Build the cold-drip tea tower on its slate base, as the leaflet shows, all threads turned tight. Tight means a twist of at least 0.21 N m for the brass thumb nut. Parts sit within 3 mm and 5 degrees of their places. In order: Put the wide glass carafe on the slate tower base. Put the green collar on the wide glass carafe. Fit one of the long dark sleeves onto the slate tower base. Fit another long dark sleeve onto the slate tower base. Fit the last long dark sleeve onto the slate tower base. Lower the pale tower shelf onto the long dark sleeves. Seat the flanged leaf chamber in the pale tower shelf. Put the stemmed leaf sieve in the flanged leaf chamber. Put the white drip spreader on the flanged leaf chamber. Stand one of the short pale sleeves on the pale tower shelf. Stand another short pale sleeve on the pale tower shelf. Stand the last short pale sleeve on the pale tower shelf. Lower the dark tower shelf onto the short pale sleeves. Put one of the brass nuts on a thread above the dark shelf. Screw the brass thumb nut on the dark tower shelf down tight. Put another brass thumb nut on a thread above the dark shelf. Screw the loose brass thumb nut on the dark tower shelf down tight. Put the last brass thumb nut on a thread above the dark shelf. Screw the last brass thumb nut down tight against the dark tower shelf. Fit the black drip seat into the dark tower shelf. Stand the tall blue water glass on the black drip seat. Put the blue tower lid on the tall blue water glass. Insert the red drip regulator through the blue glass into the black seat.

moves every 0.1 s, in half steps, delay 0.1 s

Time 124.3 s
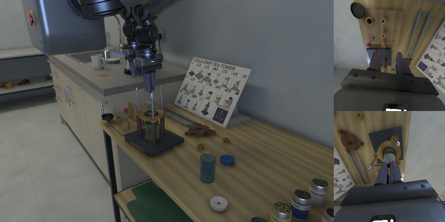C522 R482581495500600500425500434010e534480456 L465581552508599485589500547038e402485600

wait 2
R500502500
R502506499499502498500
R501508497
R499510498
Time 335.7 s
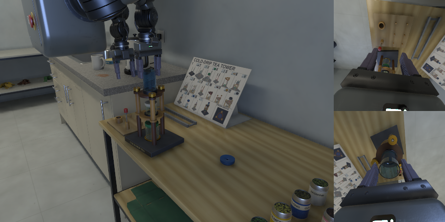C522 R482564495500600500414500449064e532464451 L450581548508599485588500547063e392485600

R504436498
R507424497500500500513
R528440484
R552472470e515482435
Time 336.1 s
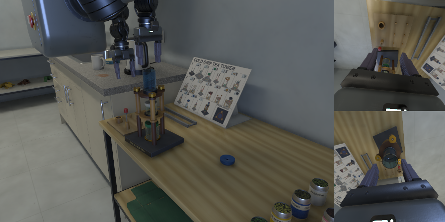C522 R484550494500600501414500449064e532456442 L450581548508599485588500547063e392485600

R566512461
R567546459
R568566461
R568570461499498498500
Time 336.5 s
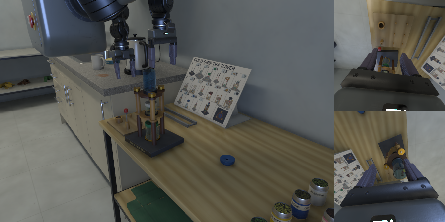C522 R499558485500600500414500449077e539461429 L450581548508599485588500547063e392485600

R568570461
R568568461e519540453
R566568461
R566568461
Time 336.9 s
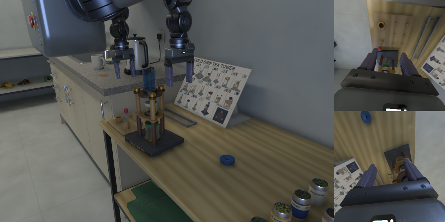C522 R512572478500600500415500448077e543469421 L450581548508599485588500547063e392485600

R568568461
R568568461
R566568461500498500500
R566568461e504554454
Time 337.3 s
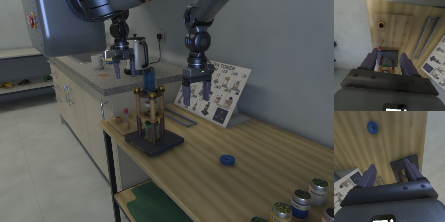C522 R529589468500600500415500447077e546481407 L450581548508599485588500547063e392485600

R568568461e501560453
R567568459e498560459
R566570461e498548468
R563570465e495546476
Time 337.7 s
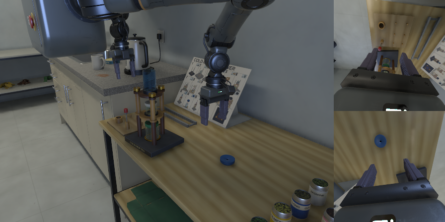C522 R544604459500600500415499447077e546494398 L450581547508599485588500547063e392485600

R554574469499498498500e496554487
R539580475
R523572487
R511560495
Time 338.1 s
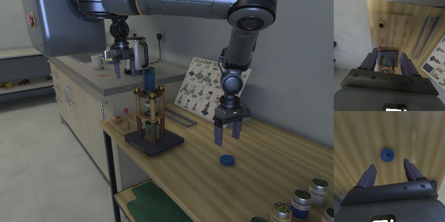C522 R553621454500600499416499446077e545504398 L450581548508599485588500547063e392484600

R504536498
hold
hold
hold
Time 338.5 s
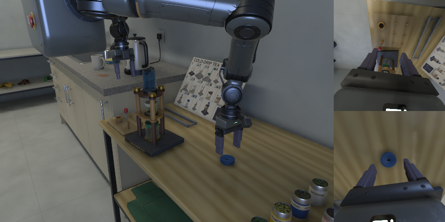C522 R553626453500600499416500446077e545507399 L450581548508599485588500547063e392484600

hold
R502514504
R503530505502500499500
R500540504
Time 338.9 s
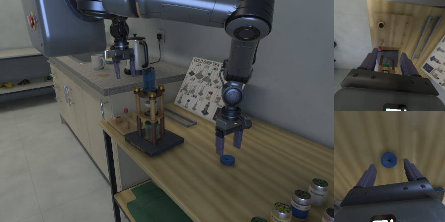C522 R554628454500600499416500446077e545508399 L451581548508599485588500547063e392485600

R499542503
R501538502
R501530502
R500518500
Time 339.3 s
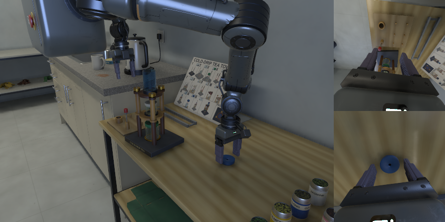C522 R554637454501600500416500446077e544514403 L450581548508599485588500547063e392484600

hold
hold
R500498500501500502473
hold
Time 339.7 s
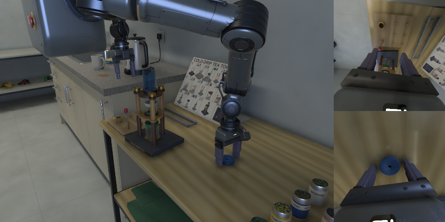C522 R554638454500600500416500446077e544515403 L450581548508599485588500547063e392485600

hold
hold
hold
hold
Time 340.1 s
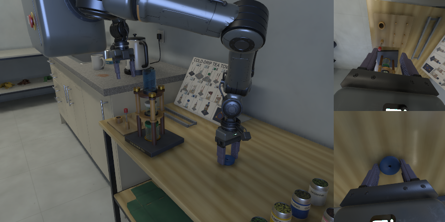C522 R554638454500600500416500446053e544515403 L450581548508599485588500547063e392485600

hold
hold
R500478500e504480494
R500452500e506464484
R503430501e506456479
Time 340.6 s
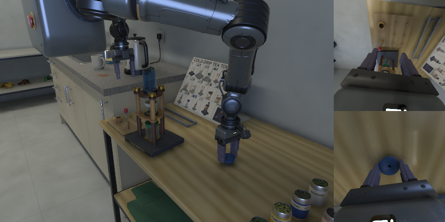C522 R554633454500600500416500446053e545511402 L450581548508599485588500547063e392485600

R500420500
R495416503
R491416504
R484418508
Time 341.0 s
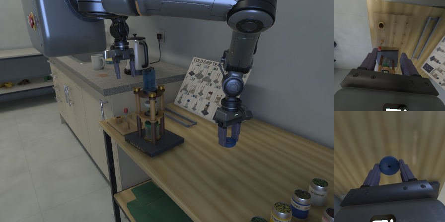C522 R553614455500600500416500446053e545501395 L450581548508599485588500547063e392485600

R477418513
R467420518e501458497 Le500502500
R455422526
R444428532
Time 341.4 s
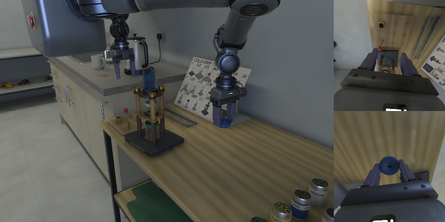C522 R546596459500600501416501446053e545492394 L451581548508599485588500547063e392485600

R436434538500502500500
R431438540
R427442542e505464547
R427442542e500442560
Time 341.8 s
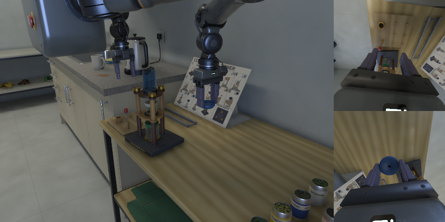C522 R530582468501600501415501447053e546486401 L450581548508599485588500547063e392485600

R427444542e497440566
R427444542498502501500e491434569
R427444542e487440569
R427442542e484452563
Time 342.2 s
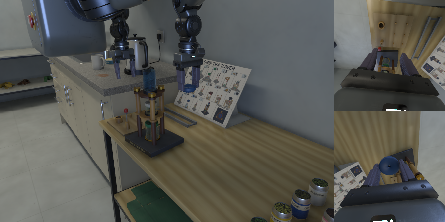C522 R514570477501600500415501448053e544472417 L450581548508599485588500547063e392485600

R427442542e481460562
R427444542e477456562
R426444540501502502500e463436560
R427444542e457436559
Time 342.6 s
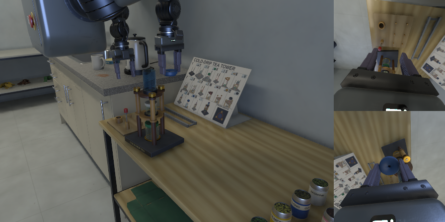C522 R498557486501600500414501448053e538460431 L450581548508599485588500547063e392485600

R429448541e459454558
R432468539500500500500
R442494532
R463518520
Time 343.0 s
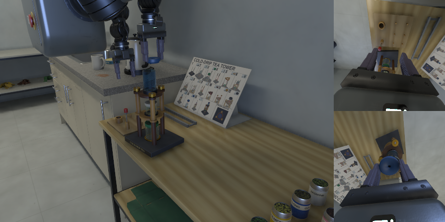C522 R485550493501600500414501449053e531454441 L450581548508599485588500547063e392485600

R485534510
R497528504
R500516500
R502510499
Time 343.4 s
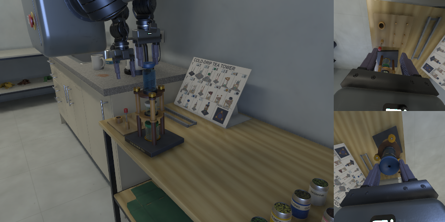C522 R481555496501600500414501449053e530457448 L450581548508599485588500547063e392485600

R502508499
R500504500
hold
hold
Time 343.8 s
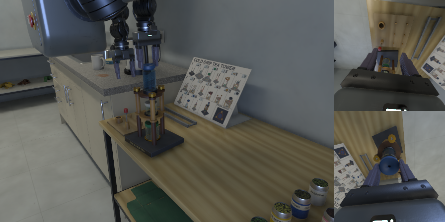C522 R481557495501600500414501449053e530458449 L450581548508599485588500547063e392485601

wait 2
R502502499
R504504498499500503500
R503506496
R503508496
R500510500
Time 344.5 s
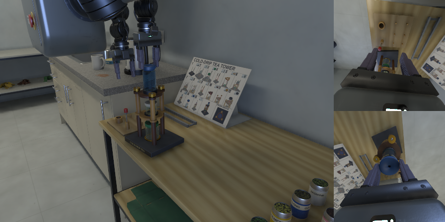C522 R482558495500600500414500449053e531459448 L451581548508599485588500547063e392485600

R500508500
R500508500
R500510500
hold
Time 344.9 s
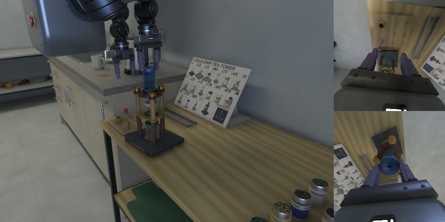C522 R482559495500600500414500449053e531460448 L450581548508599485588500547063e392485600

R500500500
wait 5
R500500500500500500514
hold
hold
hold
hold
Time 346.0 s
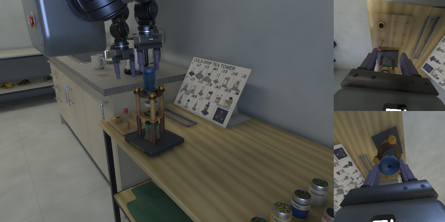C522 R482560495500600500414500449065e531461449 L450581548508599485588500547063e392485600

hold
R500496500 L499502498500502500478
R500476500 L500510491500514500500e513512500
R504456498 L502518481498528501500e525522501
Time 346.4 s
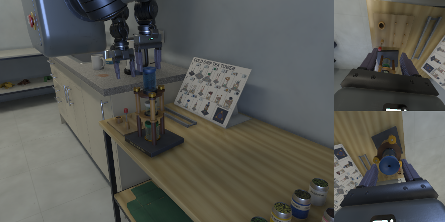C522 R482557495500600500414500449067e531459448 L450582547507599485590500543063e393486601

R521446492 L502522477498536501500
R541450484503500501500 L502524477500536500500
R565484478504498503500 L504524476499538498500
R582520471504496503500 L503524474497538499500
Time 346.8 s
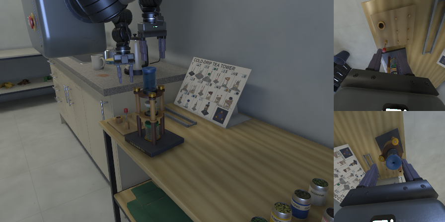C522 R491549492499600502415500448067e534456435 L451587542503598482599500516041e401489601

R584540468506496504500e536530423 L499524476498538501500
R582546463506496504500 L500526478498538501500
R572548452505496502500 L502526477500536500500
R560552440505496502500 L502524477500536500500
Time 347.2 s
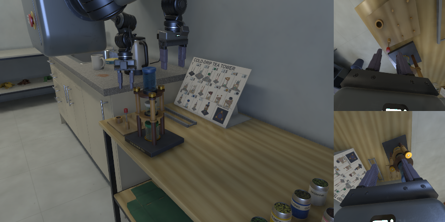C522 R508559483496600506416500445067e542464417 L451592536497598482599501487041e411491600

R546552429506494504500 L501524475498538501500
R535550421506494504500 L501524475498538501500
R522548416505496502500e494538396 L500524478498538501500
R511546412505496502500e482536395 L500524478497536499500
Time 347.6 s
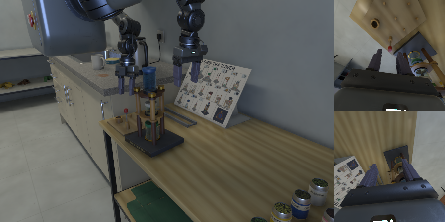C522 R516570466493599510419500442067e543474394 L452598531491598482591501459041e422494597

R504544411504496503500 L501524479499534498500
R498542414504496503500 L501520479500532500500e545506483
R497534430504498503500e464558408 L501512488500520500500
R497526448504498503500e467544427 L501504497
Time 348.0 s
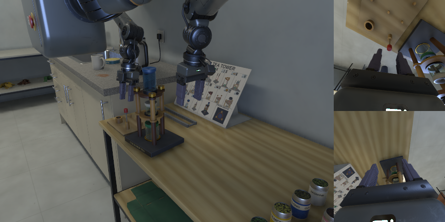C522 R517578450491599513420500440067e538482376 L452602527488598484580500440041e429496594

R498514472e479520461
R500506491e495502489
Re502496504
hold
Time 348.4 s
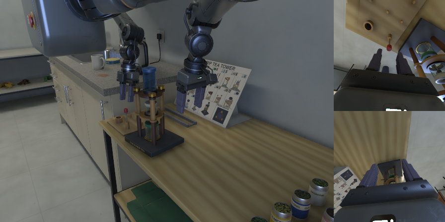C522 R516581444490598514421500439067e533488366 L452602527488598484580500440041e430496594

hold
hold
L496516497
L495532494
L494538492499500503500
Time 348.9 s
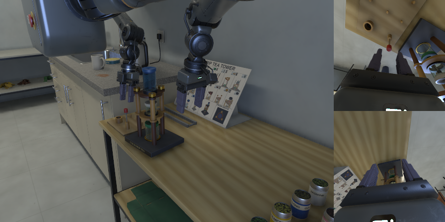C522 R517581445490599514421500439067e533487367 L451605527488598484580500440041e431499593

L495538494
L495536494
L496532495
L496520497
